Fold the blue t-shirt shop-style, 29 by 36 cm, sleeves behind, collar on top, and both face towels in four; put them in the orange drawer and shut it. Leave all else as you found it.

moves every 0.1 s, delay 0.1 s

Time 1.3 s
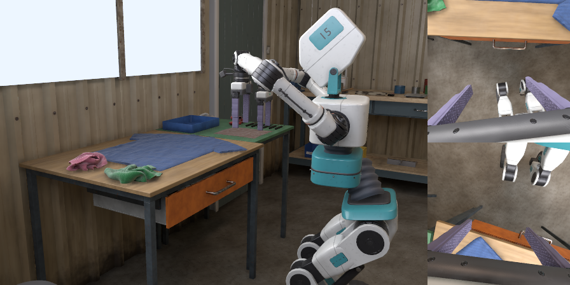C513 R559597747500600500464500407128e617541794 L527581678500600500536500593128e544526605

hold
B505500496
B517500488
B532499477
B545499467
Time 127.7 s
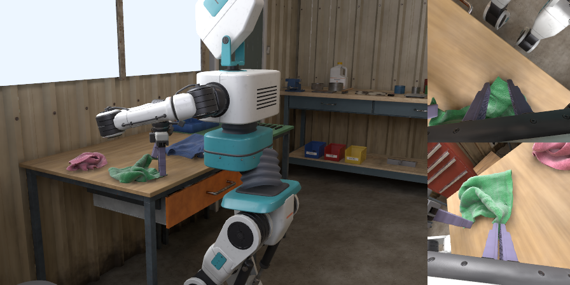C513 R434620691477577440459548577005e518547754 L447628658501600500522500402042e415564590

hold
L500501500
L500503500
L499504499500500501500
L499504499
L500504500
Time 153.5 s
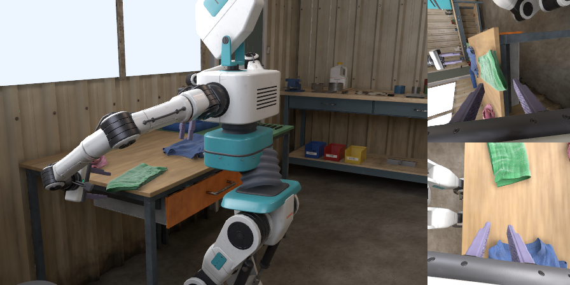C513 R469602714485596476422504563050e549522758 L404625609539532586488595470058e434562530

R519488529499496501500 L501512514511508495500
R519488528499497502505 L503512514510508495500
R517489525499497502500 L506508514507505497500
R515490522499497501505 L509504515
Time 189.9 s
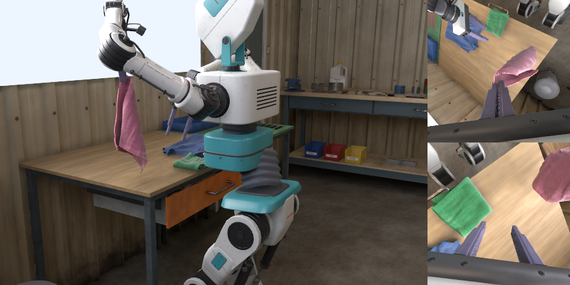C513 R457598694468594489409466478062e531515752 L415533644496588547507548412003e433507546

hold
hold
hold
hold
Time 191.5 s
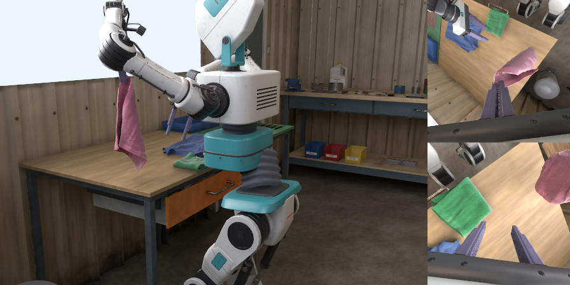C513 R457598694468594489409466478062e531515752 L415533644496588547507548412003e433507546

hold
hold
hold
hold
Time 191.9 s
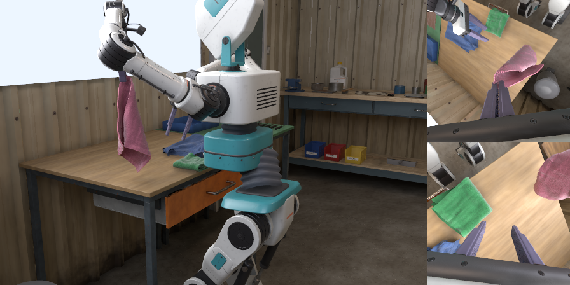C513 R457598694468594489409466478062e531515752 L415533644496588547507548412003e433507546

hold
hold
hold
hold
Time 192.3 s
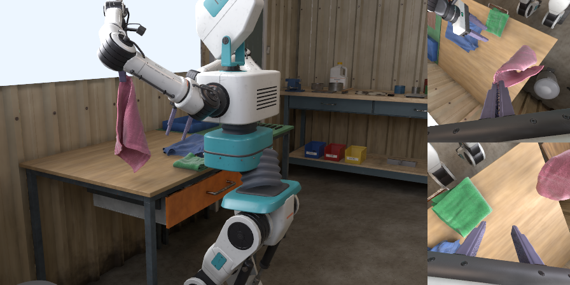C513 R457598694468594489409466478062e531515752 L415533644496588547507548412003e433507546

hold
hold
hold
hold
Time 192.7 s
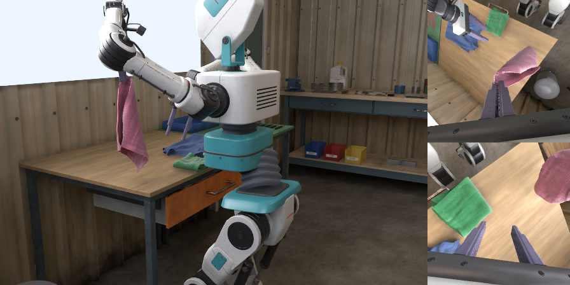C513 R457598694468594489409466478062e531515752 L415533644496588547507548412003e433507546

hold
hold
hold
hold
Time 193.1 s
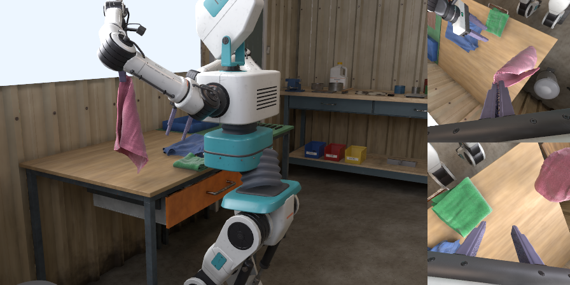C513 R457598694468594489409466478062e531515752 L415533644496588547507548412003e433507546

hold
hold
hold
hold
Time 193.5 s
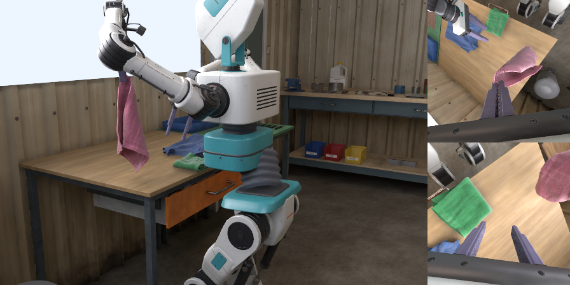C513 R457598694468594489409466478062e531515752 L415533644496588547507548412003e433507546

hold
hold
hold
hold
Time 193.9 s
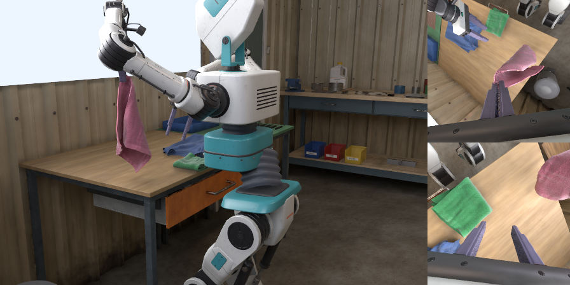C513 R457598694468594489409466478062e531515752 L415533644496588547507548412003e433507546

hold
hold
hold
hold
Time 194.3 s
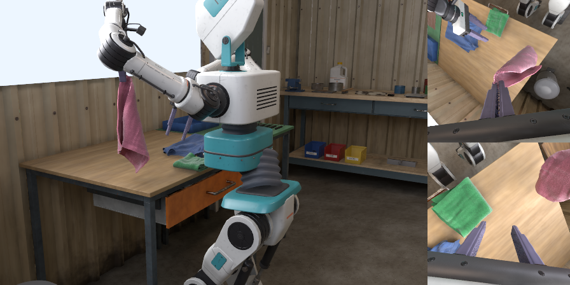C513 R457598694468594489409466478062e531515752 L415533644496588547507548412003e433507546

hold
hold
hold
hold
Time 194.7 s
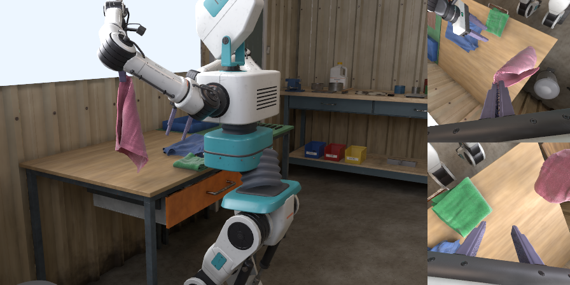C513 R457598694468594489409466478062e531515752 L415533644496588547507548412003e433507546

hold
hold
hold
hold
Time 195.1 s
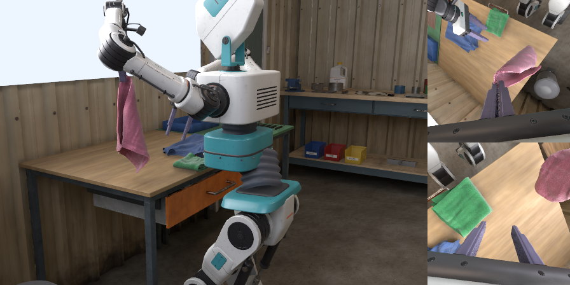C513 R457598694468594489409466478062e531515752 L415533644496588547507548412003e433507546

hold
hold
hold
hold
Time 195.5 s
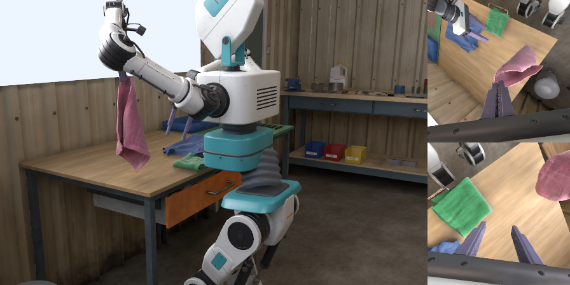C513 R457598694468594489409466478062e531515752 L415533644496588547507548412003e433507546

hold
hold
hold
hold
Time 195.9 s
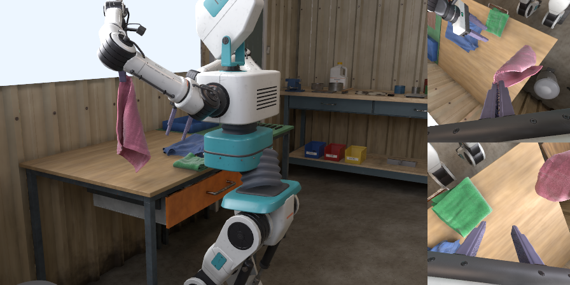C513 R457598694468594489409466478062e531515752 L415533644496588547507548412003e433507546

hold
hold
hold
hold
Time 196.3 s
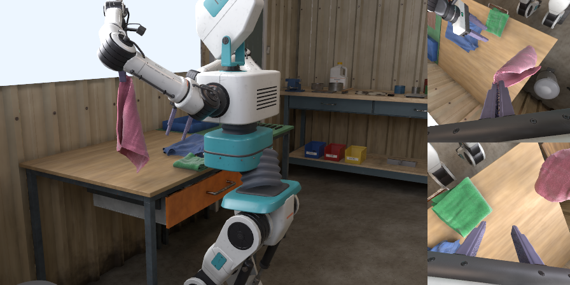C513 R457598694468594489409466478062e531515752 L415533644496588547507548412003e433507546

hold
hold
R500500499497502500497 L500500500499506503500
R499499499494503500500 L500500500498513506500
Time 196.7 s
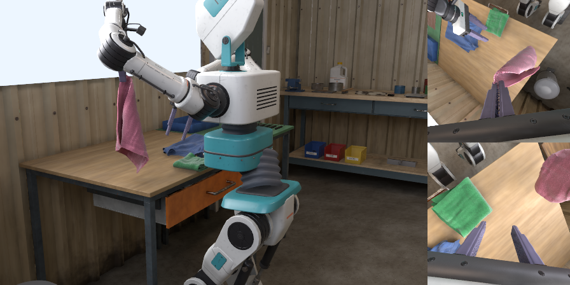C513 R457598694468594488408466479062e532516753 L415533643496588547503547412003e433507546

R499498499494504500500 L499500500498516508500e499499502
R500499499494504500500 L499500500499516508500
R500499498494504500500 L500499499499515507500
R499499498494504500500 L500500499499515507500
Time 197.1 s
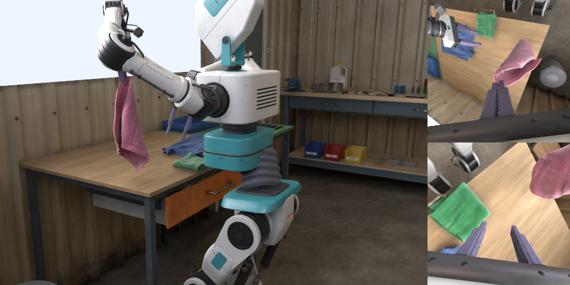C513 R457597694467592481407464488059e535518755 L415533643497589546476544413003e432507547

R499499498494504500500 L500500500499516507500
R500499499494504500500 L500500500499516507500
R500499499494504500500 L500500500499515507500
R500499498494504499497 L500500500499515507500
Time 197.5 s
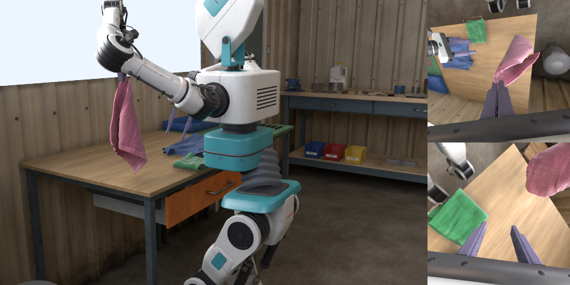C513 R457597693465590474407464497059e537521756 L415533643498589545452539422003e431508548

R500499498494504499500 L499500500498515507500
R499499499494504500500 L499500500498516507500
R499499499493504500500 L500500500499516508500e500499501
R500499498493504500500 L500500499499515508500
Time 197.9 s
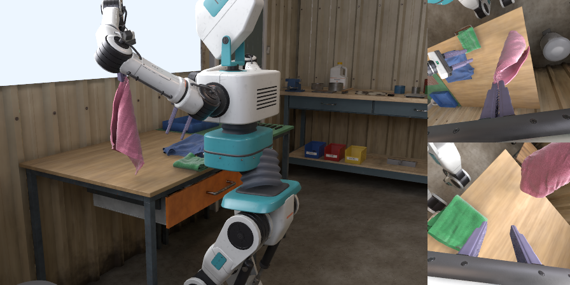C513 R456596692464588468407465507056e540524758 L415533643499590543430530435003e430508549

R500499498494504500500 L500499499499515507500
R499498498494504500500 L500500500499516507500
R499498499494504500500 L500500500499516507500
R500499499494504500497 L500500499499515507500
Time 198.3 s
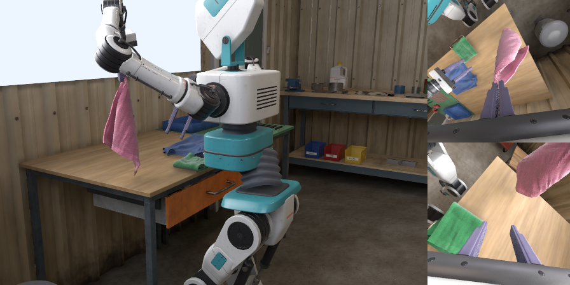C513 R456596692462585462407466516056e543526759 L415533643499591542414521454003e429508550

R500499498494504500497 L500500500499515507500
R499499498494503500500 L500500500498515507500
R500499499494503500500 L499500500498515507500
R500499499494504500500 L499500500499516507500
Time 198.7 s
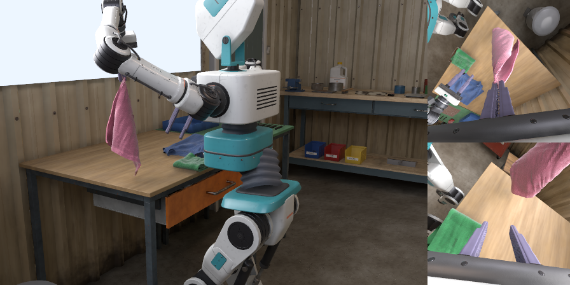C513 R456595691460581457408468524053e546529760 L415533643499592540404510475003e428509552

R500499498494504500500 L500500500499516508500
R499499498494504500500 L500500499499515508500e501498501
R499499499494504500500 L500500499499515507500
R500499499494504499500 L500499500499516507500
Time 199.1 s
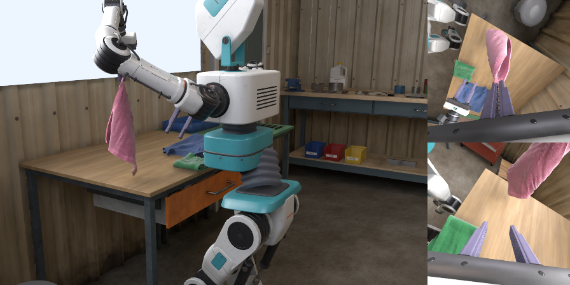C513 R456595690457577452410470533053e549531760 L415533643498592539400498498003e428509552

R500499498494504500500 L500500500498516507500
R499499498494504500497 L500500500498515507500
R500499498494504500500 L500500500499515507500
R499498499494504500500 L499500499499515507500
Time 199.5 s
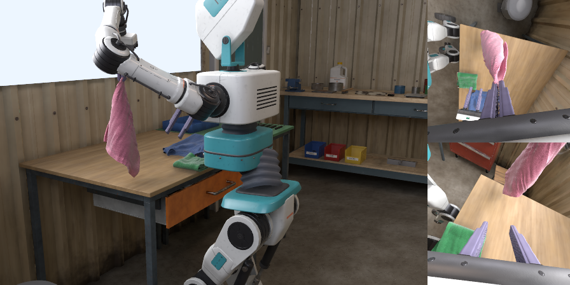C513 R455594689454572448412474541053e551534761 L415533643497592538403488522003e427509554

R500499499494503500500 L500500499499516506500
R499499499495502501500 L500500500499516506500
R499499499495501501500 L500500500499516506500
R499499499495501501500 L500499500499516505500
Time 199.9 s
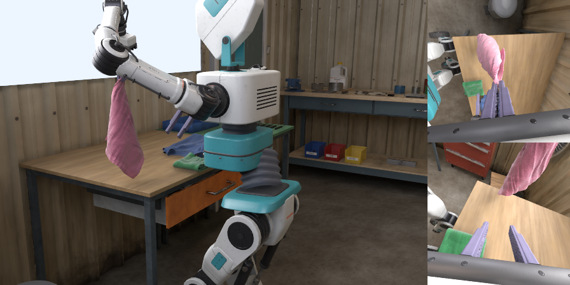C513 R455594689452567444414477546050e554536761 L414533642498593537413479545003e426510555

R499499499494501501500 L500500500499516505500e499500502
R499500498495501501500 L500500500499516505500
R500500498495501501500 L500500499499517505500
R500499499495502501500 L500500499498517506500
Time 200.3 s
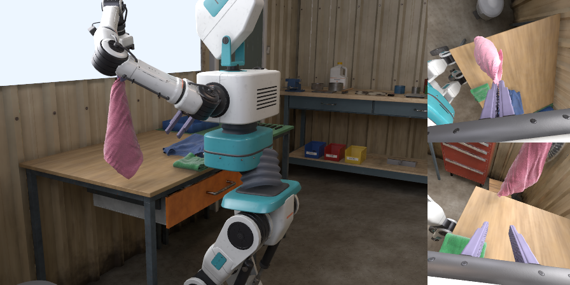C513 R455594688450562439415480549050e555539761 L414533642500593536429474566003e425511556

R499499499495502501500 L500500500499516506500
R499499498494501501500 L500500500499516505500
R499499499495501501500 L499500499499516505500
R499499500495501501500 L499500500499516506500
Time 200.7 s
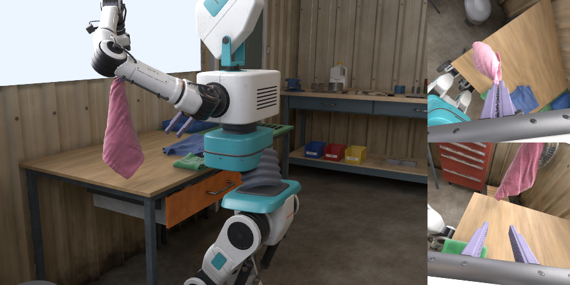C513 R454593688448556436417483553050e557542761 L414533642501594535450470582003e424512558

R499499499495501501500 L500500500498516506500e500498503
R499500498495502501500 L500500500498516505500
R500499498494502501500 L500500500499516505500
R500499498494501501500 L500500499499516505500
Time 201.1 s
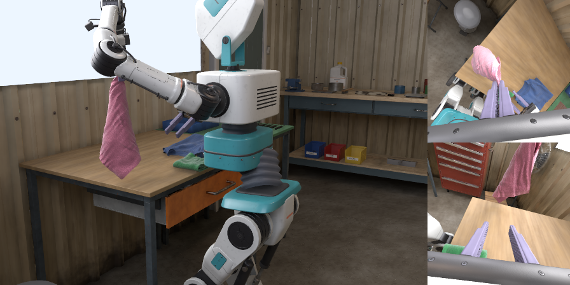C513 R454593687446550433418486556050e559545761 L414533642501595532475469592003e424511559

R499499499495501501500 L500500499499516505500
R499500499495501501500 L500500500499516506500
R499499499495501501500 L500500500499516506500
R500499498495501501500 L500499500499516505500
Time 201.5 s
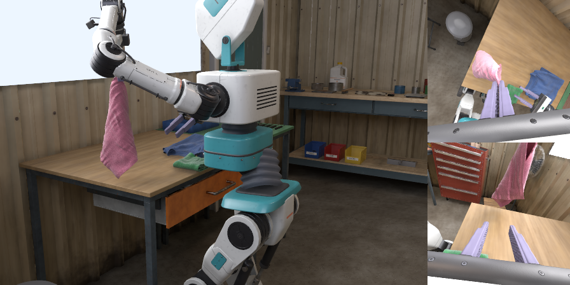C513 R454593687444544430419489558050e560548761 L414533642501595531501469595003e423512561

R500499498495502501500 L499500499499516505500
R499499499495502501500 L500500499498516506500
R499499499495501501500 L500500500499517506500e501497502
R499500499494501501500 L500500500499517505500e503495499
